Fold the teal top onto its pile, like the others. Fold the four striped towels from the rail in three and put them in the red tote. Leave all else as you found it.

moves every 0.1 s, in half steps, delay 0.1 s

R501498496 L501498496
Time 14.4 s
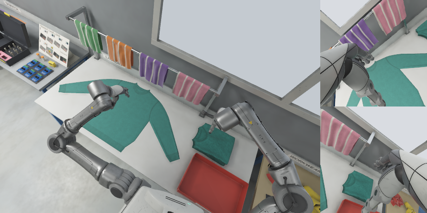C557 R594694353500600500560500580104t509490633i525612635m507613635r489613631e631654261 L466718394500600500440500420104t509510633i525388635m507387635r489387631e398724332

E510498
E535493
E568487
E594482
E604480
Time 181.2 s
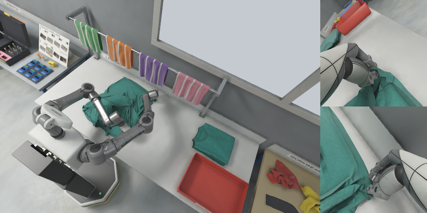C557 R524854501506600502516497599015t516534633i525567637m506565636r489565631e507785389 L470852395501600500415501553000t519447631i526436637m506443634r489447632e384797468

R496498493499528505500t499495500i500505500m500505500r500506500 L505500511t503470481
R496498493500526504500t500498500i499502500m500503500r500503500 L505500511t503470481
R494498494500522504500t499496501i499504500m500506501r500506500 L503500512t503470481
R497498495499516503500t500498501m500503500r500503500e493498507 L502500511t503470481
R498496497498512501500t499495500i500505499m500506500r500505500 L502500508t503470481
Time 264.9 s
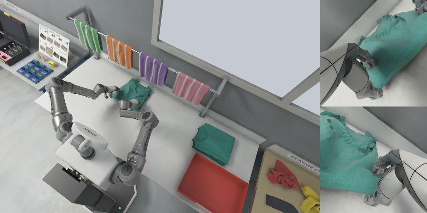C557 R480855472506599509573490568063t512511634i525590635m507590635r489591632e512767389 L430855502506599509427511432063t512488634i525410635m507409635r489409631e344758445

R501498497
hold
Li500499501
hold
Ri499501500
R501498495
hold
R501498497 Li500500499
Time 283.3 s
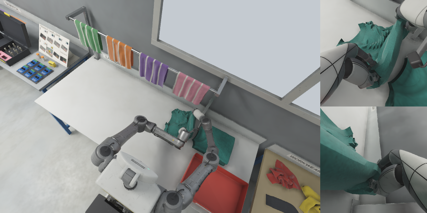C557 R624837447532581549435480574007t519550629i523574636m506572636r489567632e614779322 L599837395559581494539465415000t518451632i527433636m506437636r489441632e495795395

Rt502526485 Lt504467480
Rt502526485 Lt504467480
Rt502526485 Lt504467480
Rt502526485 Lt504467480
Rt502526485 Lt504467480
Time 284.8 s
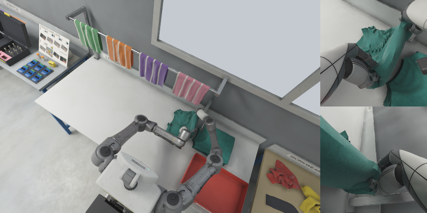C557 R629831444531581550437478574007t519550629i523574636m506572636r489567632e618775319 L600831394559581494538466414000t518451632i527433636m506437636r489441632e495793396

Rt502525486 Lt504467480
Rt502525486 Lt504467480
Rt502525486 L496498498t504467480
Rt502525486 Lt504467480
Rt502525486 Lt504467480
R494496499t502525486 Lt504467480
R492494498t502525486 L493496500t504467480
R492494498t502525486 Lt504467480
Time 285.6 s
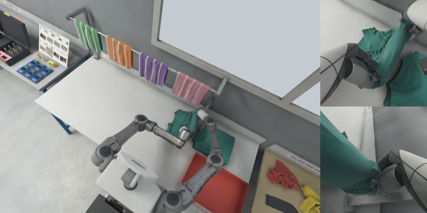C557 R630831444531581550437478574007t519550629i523574636m506572636r489567632e618775318 L600831394559580494537466413000t518451632i527433636m506437636r489441632e495793396

Rt502525486 Lt504467480
Rt502525486 Lt504467480
Rt502525486 Lt504467480
Rt502525486 Lt504467480
Rt502525486 Lt504467480 B500498500
Rt502525486 Lt504467480 B500490500
Rt502525486 Lt504467480 B500478501
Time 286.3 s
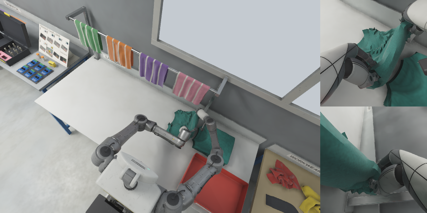C557 R630830444531581550437478574007t519550629i523574636m506572636r489567632e618774318 L600830394559580494537466413000t518451632i527433636m506437636r489441632e495793396

Rt502525486 Lt504467480 B500465501
Rt502525486 L505500492501500502500t504467480 B500454501
Rt502525486 Lt504467480 B500446501
Rt502525486 L502498496t504467480 B500441501
Rt502525486 Lt504467480 B500439501
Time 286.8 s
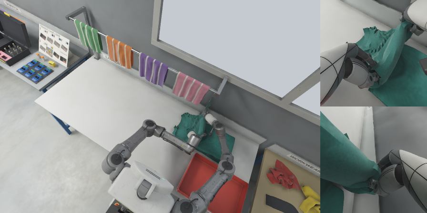C557 R648830432530581550437478574007t519550629i523574636m506572636r489567632e635774308 L618831382559581494537466414000t518451632i527433636m506437636r489441632e511793386

R494496499t502525486 Lt504467480 B500438501
Rt502525486 Lt504467480 B500440501
Rt502525486 Lt504467480 B500446501
Rt502525486 Lt504467480 B500454500
Rt502525486 Lt504467480 B500464500
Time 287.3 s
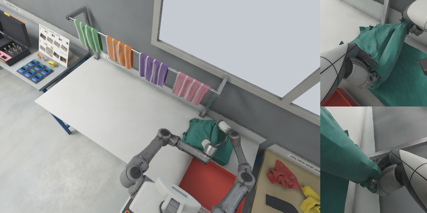C557 R674831416530581550436478574007t519550629i523574636m506572636r489567632e661774292 L644831366559581495538467414000t518451632i527433636m506437636r489441632e537793369

Rt502525486 Lt504467480 B500475500
Rt502525486 Lt504467480 B500488500
Rt502525486 Lt504467480
Rt502525486 Lt504467480
R496496498502502499500t502525486 Lt504467480
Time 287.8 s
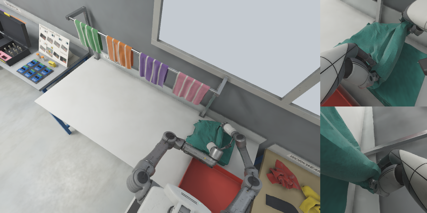C557 R681830412530581550436478574007t519550629i523574636m506572636r489567632e671774286 L651831362559581494538466414000t518451632i527433636m506437636r489441632e546793364

Rt502525486 Lt504467480
R501498495500500500500t502525486 Lt504467480
Rt502525486 Lt504467480
Rt502525486 Lt504467480
Rt502525486 Lt504467480
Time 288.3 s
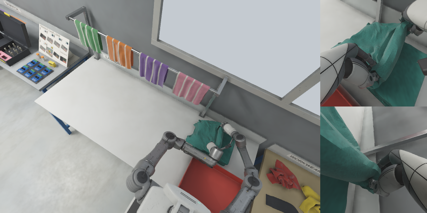C557 R681830412530581550437478574007t519550629i523574636m506572636r489567632e671774286 L651831362559581494538467414000t518451632i527433636m506437636r489441632e547793363

Rt502525486 Lt504467480
Rt502525486 Lt504467480
R498498497t502525486 Lt504467480
R500508496t502525486 L501508497t504467480
R505518492498500501500t502525486 L504520495t504467480
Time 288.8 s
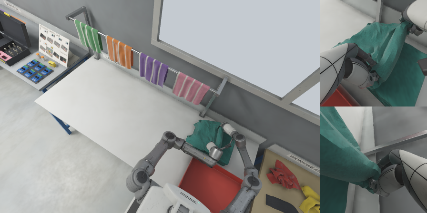C557 R681831412530581550437478574007t519550629i523574636m506572636r489567632e671774286 L651831362559581494538467414000t518451632i527433636m506437636r489441632e547793363

R509528492497500502500t502525486 L505530492t504467480
R513532490t502525486 L506532491t504467480
R509528492498500501500t502525486 L505530492t504467480
R505520492497500499500t502525486 L505524492t504467480
R501512495t502525486 L500514496t504467480
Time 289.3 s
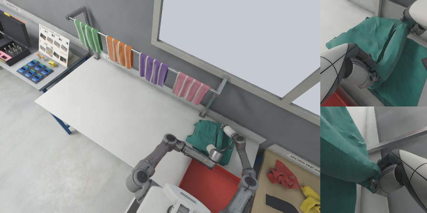C557 R684838410529583548437478575007t519550629i523574636m506572636r489567632e669780286 L654839360559581494538467414000t518451632i527433636m506437636r489441632e548796360

Rt502525486 Lt504467480
R498498497500502500500t502526486 L497498499t504467480
Rt502526486 Lt504467480
Rt502526485 Lt504467480
Rt502526485 Lt504467480
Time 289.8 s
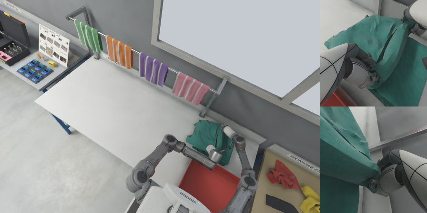C557 R685840410530583548438479575007t519550629i523574636m506572636r489567632e669781286 L654840360559581495538467414000t518451632i527433636m506437636r489441632e548798360

Rt502526485 Lt504467480 B500496500
Rt502526485 Lt504467480 B500484500
Rt502526485 Lt504467480 B500469500
Rt502526485 Lt504467480 B499458500
Rt502526485 Lt504467480 B499454500
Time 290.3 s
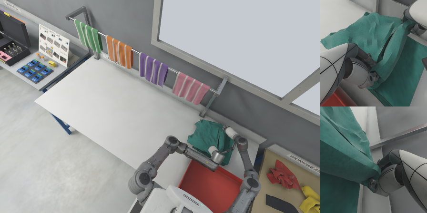C557 R691840406530583547438480575007t519550629i523575636m506572636r489567632e674781283 L660840356559580494538466414000t518451632i527433636m506437636r489441632e554797356

Rt502526485 Lt504467480 B499459500
Rt502526485 Lt504467480 B500472500
Rt502526485 Lt504467480 B500488500
Rt502526485 Lt504467480
Rt502526485 Lt504467480
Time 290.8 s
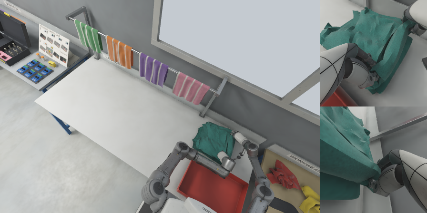C557 R705840397529583548438479575007t519550629i523574636m506572636r489567632e688781274 L674841347559581495538467414000t518451632i527433636m506437636r489441632e568798347

Rt502526485 Lt504467480
Rt502526485 Lt504467480
Rt502526485 Lt504467480
Rt502526485 Lt504467480
Rt502526485 Lt504467480
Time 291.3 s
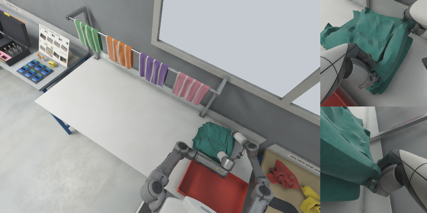C557 R705840397529583548438479575007t519550629i523575636m506572636r489567632e688781274 L674841347559581495538467414000t518451632i527433636m506437636r489441632e568797347

Rt502526485 Lt504467480
Rt502526485 Lt504467480
Rt502526485 Lt504467480
R498502497t502526485 L499502498t504467480
R501508495498500501500t502526485 L502508496499500503500t504467480
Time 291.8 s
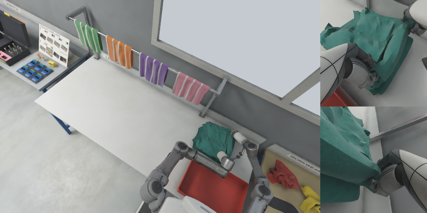C557 R704840397530583548438479575007t519550629i523574636m506572636r489567632e688781274 L674840348559581495538467414000t518451632i527433636m506437636r489441632e568797347

R505514492t502526485 L504514495t504467480
R506518491497500502500t502526485 L506518494498500504500t504467480
R505518492t502526485 L508518493498500504500t504467480
R505516492497498499500t502526485 L507514496500498504500t504467480
R503512493497498499500t502526485 L504514495t504467480
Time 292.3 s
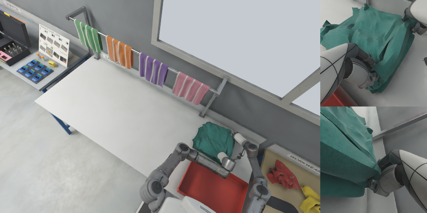C557 R706844396528584546438479576007t519550629i523575636m506572636r489567632e687783275 L675844347556583494539467414000t518451632i527433636m506437636r489443631e571798344

R501510497t502526485 L502512496498500501500t504467480
Rt502526485 Lt504467480
Rt502526485 Lt504467480
Rt502526485 Lt504467480
R499500498500500500500t502526485 Lt504467480
Rt502526485 Lt504467480
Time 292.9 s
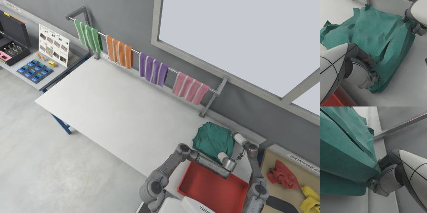C557 R706844395527585546438480575008t519550629i523575636m506572636r489567632e685784276 L675844347555583495541468414000t518451632i527433636m507437636r489443631e572798344

R499502498t502526485 Lt504467480
Rt502526485 Lt504467480
R499498498500500500500t502526485 Lt504467480
Rt502526485 Lt504467480
Rt502526485 Lt504467480
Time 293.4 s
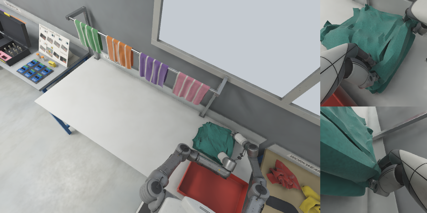C557 R706844395527585546438479575007t519550629i523575636m506572636r489567632e686784275 L676844347555583495541468414000t518451632i527433636m507437636r489443631e572798344

Rt502526485 Lt504467480
R499498498t502526485 Lt504467480
Rt502526485 Lt504467480
Rt502526485 Lt504467480
R499500498500500500500t502526485 Lt504467480
Rt502526485 Lt504467480
R498506497499500498500t502526485 L502512496t503471484i495523491m499513494
R500512496498500497500t502526485 L504512495t501487494i496515495m500508496r500497500
R501512495t502522489i499475492m500487495 Lt498507501i497504499m500499499r500492501
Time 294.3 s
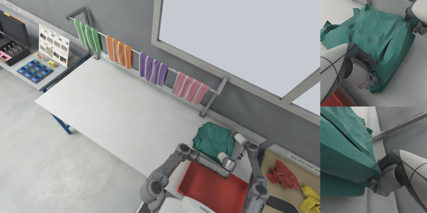C557 R706844395527585546438479575007t519550629i523575636m506572636r489567632e686784275 L676844347555583495541468414000t518451632i527433636m506437636r489443631e572798343

Rt501519491i499477493m500488496 L506514494t498511503i498503500m500499500r500493501
R502508496t501515493i500479494m500489496 L506514494t498512502i499502500m500496500r500491501
R502508496t499502499i500485496m500492497r500501500 L504512495t498509501i499500500m500495501r499490502
R502508496t497486503i501495499m500499499r500505500 L504514495t499508500i499498500m500493501r499487502
R504508495t497482504i501497500 L504514495t499506500i500497500m500493502r499486503
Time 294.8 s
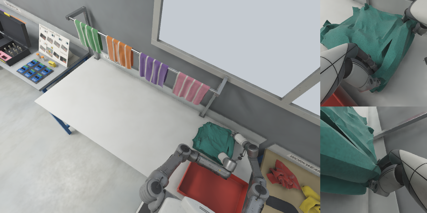C557 R707845395527585546438479575010t518547630i524575636m507572636r489567632e685785275 L676845346555583495540468414014t516466635i525435636m506436634r489439629e573798343

Rt497483503i501497500m500501500r500505500 L504516495t499504500i500496500m500492502r499485503
R502506496t498489501m500502500 L505516497t500501500i500496500m500492502r499484503
Rt499492500i501498499m500503500r500503500 L505518497i500495500m500489502r500481503
R501506497t500499500 Lt500499500i500495500m500489502r500481504
R501506497t500501500i501499499m500503500r500503500 L503520498t500501499i500494499m500488502r500479504
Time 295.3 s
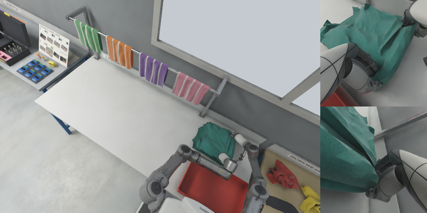C557 R708845394527585546438479575033t514525634i525575636m506573635r489573632e685785275 L677844345555584495541468414026t515472635i525429635m506430634r489433629e574798342

R501506497t500498500i501502499m500505500r500505500 Lt499504499i499491499m500485502r499475503
Rt499494500i501505499m500508500r500508500 Lt499508500i499488500m500481502r499470502
Rt499491500i501509499m500510500r500510500 Lt498510500i499485500m500477501r499465501
Rt499492500i500509500m500508500r500508500 Li499487500m500478501r499465501
Ri500508500 Li500489500m500480502r499466501
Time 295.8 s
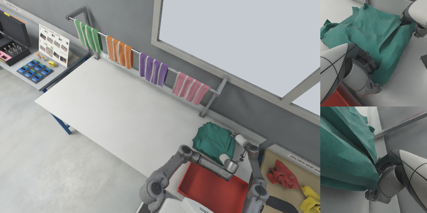C557 R709845393528585546438479576046t513520634i525583635m507582635r489582632e685786275 L678844343555584495540468414043t514479634i524418634m506420633r489423629e575797341

Lm500483502r498467500
Rt500501500i501502500m500499500r500500499 Lt500501500i500493501r498467500
R497496502t500499500i501502500m500501500r500501500 L493524516t500502500i500493501m500483502r498466500
R497490499t500500499i501501501m500501500 L492516514m500484503r498465500
R496478498t500497500i500502501m500503500r500503500 L491504512t500502500i500493501m499484503r497465499
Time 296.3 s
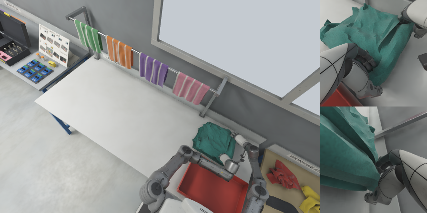C557 R708845393528585545438480576056t513516634i525589635m507586635r488587631e685785275 L678843342554584495540468414055t513483634i524411635m507412634r489417629e576797341

R494466494t500499500i500500501m500501500r500501500 L489490509t500502500m499486502
R491458489t500497500i500501500m500502500r500502500 L489478505t500503500r496473497
R491454485i500499500 L488466500i500499500m500496500r496484497e494486513
R490454480500502500500 L485458495501502497500i500504500m500502499r497495499
R489456474499504503500 L481456493503504501500i500506500m501509499r501512502
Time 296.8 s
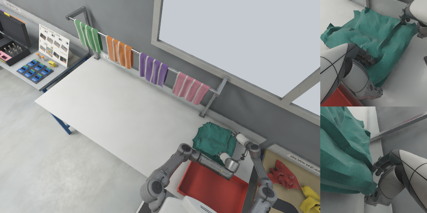C557 R707838392528585545438480576061t512512634i525591636m507589635r488590632e693777270 L677838344555584494541468415070t512487634i525405636m506397637r486384629e574796343

R489458470500506504500 L471458494507508503500i500506500m500512499r503521504
R489460462500508507500 L461460498509512506500m500510499r503522503
R487458456501512509500 L453460503512516509500m500506500r501515501
R487458452499516510500 L445458503515520510500r500508499e469468538
R487456447500518512500 L439458504516522511500
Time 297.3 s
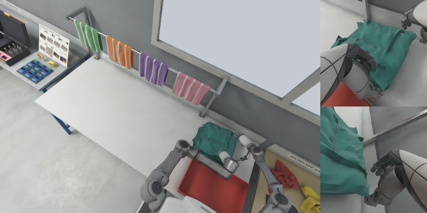C557 R705827383527586544444477580062t512512634i525590636m507589635r488590632e701764260 L669827343551586496534475409060t512487634i524411636m506410635r489407632e569791349

R486456446500518512500 L436458506517522513500
R486460446500518512500 L434460507517522513500
R488462449498518513500 L436462506517524513500
R489466451497516511500 L440466506514522512500
R489470455499514510500 L446470507514520512500e463466527
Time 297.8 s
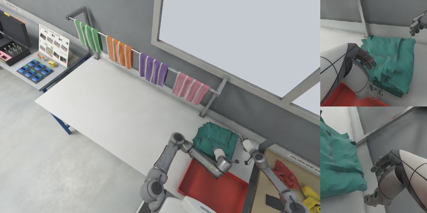C557 R702816369525588539462472588062t512512634i525590636m507589635r488590632e706745247 L653817345542591500516493402060t512487634i524411636m506411636r488411631e558783359

R492474463500512507500 L455474506512516509500e469470521
R494478471499510505500 L464480503510512508500e475464520
R493486481499508505500 L475486501506508506500e485468514
R495494491 Le492482507
R499498498500500500500
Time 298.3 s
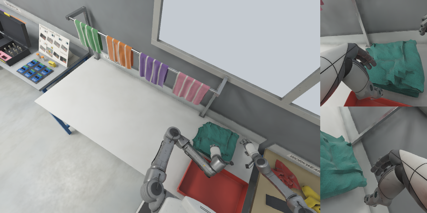C557 R700810360523590537474469591062t512512634i525590636m507589635r488590632e706734241 L642811346535593505503504400060t512487634i524411636m506411636r488411631e551775365

hold
R497498499
hold
hold
hold
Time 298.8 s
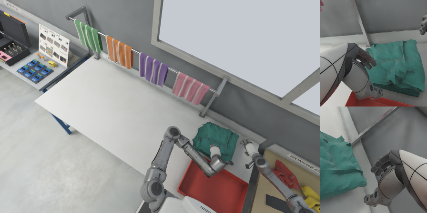C557 R700810360523590537474469591062t512512634i525590636m507589635r488590632e706734241 L642811346535594505503504400060t512487634i524411636m506411636r488411631e551774365

R496498500
hold
hold
R496496498 L496498500502500499500
R488494496505504501500 L491494505506502499500
R480490494511506503500 L486490511513506499500
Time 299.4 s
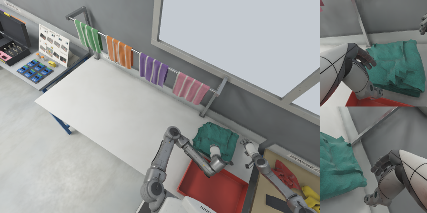C557 R700810360523590537474469591062t512512634i525590636m507589635r488590632e706734241 L642811347535593505503505400060t512487634i524411636m506411636r488411631e551774365

R472488489514508503500 L479488515518508499500
R469486488515510505500 L477488516521508499500
R467488488518510506500 L475488520522508498500
R467488488520510506500 L474486523524508497500
R464488487520512506500 L472486524527510498500e468480513
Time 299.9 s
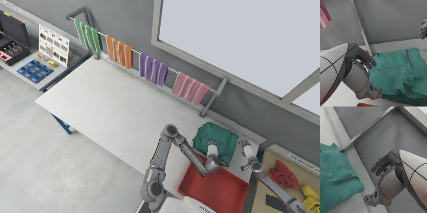C557 R693807358523585547483456588062t512512634i525590636m507589635r488590632e708737236 L637808352537591519496522403060t512487634i524411636m506411636r488411631e546771367

R461486486520512506500 L472486524529512498500e470476512
R461486486523512507500 L471484525531510497500e465480512
R461486486523514507500 L469484526530510496500e464484510
R458486486523514507500 L470486528530512496500e460480511
R457486487523514507500 L470488528529512498500
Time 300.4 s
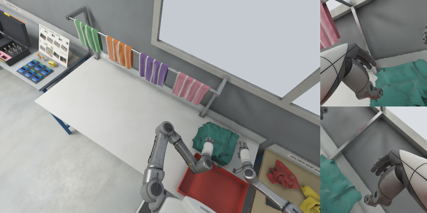C557 R684803355524576561497438579062t512512634i525590636m507589635r488590632e710745233 L630804360543582539487548413060t512487634i524411636m506411636r488411631e537766371

R457484487525514506500e498532520 L470484528531512497500
R458486486523514507500e497532523 L470486528531512497500i500499500
R459488487523512507500e497540523 L470486528529510498500
R460488489523512507500e496540528 L471486525527510498500
R464490487520512506500 L472488524527510498500
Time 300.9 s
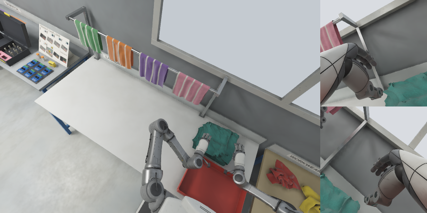C557 R673799352527563572511423563062t512512634i525590636m507589635r488590632e710753236 L623799368549567555480570432060t512487634i525411636m506411636r488411631e526761373

R464488487520512506500 L474490523527510498500
R468488489519512505500 L476490522524510497500
R469490491516510504500 L477490521520508497500t500501500m500499500r500499500e471484502
R470492493514508503500 L479490520518508499500
R476492491514508503500 L483490515518506499500
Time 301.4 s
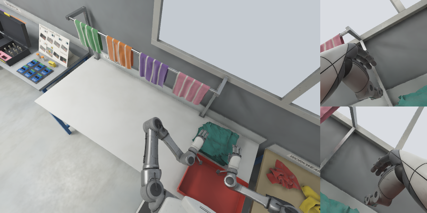C557 R665796349532552579521415548062t512512634i525590636m507589635r488590632e708763243 L617796374555553564476584451061t512487634i525411636m506411636r488410631e517757373

R480492494511508503500 L486492511513506499500
R485494495508506502500e493514519 L489494509509504499500
R491496496e494506513 L491496505506502499500
Re497502507
L499500498500500500500
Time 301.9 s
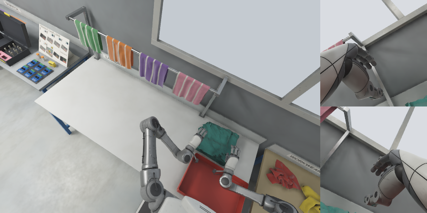C557 R662794348535547581525412540062t512512634i525590636m507589635r488590632e706768248 L614795377558546567475588460061t512488634i525411636m506410636r488410631e512755373

hold
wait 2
R499500498 L501498497
R501500497
R501500497 L501498497
hold
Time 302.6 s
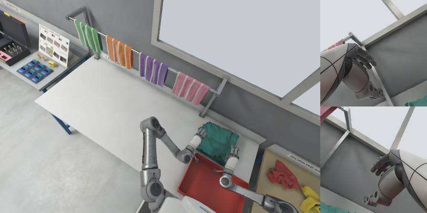C557 R662795348535547581525412541062t512512634i525590636m507589635r488590632e706768248 L615795377558546567475588460061t512488634i525411636m506410636r488410631e512756373

hold
L499498498
B500502500
B500510500
B499520500
B499531501
B499541501
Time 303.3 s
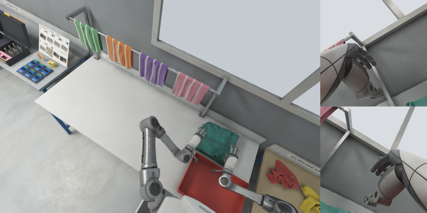C557 R660795350534547581525412540062t512512634i525590636m507589635r488590632e702768250 L613795379558546567475588460061t512488634i525411636m506410636r488410631e509756375

B499550501
B498556501
B498562502
B498566502
B498569501
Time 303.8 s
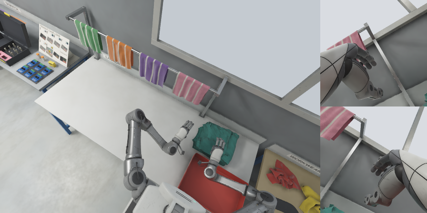C557 R635795364534547581524412541062t512512634i525590636m507589635r488590632e679768264 L588795393558546567476588460061t512488634i525411636m506410636r488410631e485756388

B497570501
B497568502
B498564502
B498559501
B498553501
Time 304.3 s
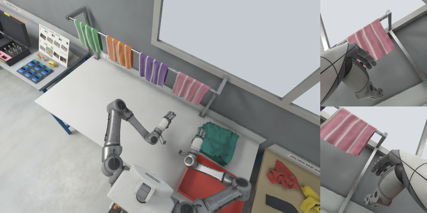C557 R602795383534547581524412541062t512512634i525590636m507589635r488590632e647768282 L555795411558546567476588460061t512488634i525411636m506410636r488410631e452756406

B499546501
B499536501
B499526501
B500515501
hold
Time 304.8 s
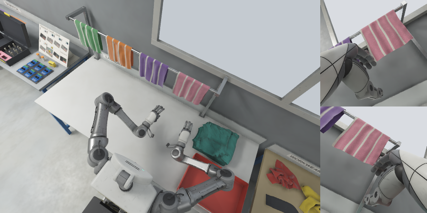C557 R582795394534547582524412541062t512512634i525590636m507589635r488590632e628768294 L535795423557546567476588460061t512488634i525411636m506410636r488410631e433756417

hold
hold
hold
hold
hold
